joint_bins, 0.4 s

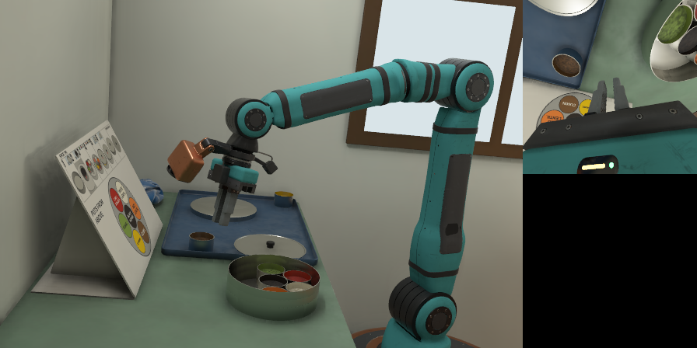R joints -23 -4 110 5 62 -21, 599 247 114, 17 16 -97, -67 75 1, 14. Camera 515 1438 511, 1 -97 -24, -99 -3 10

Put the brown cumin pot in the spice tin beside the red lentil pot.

143 144 120 116 147 121 31
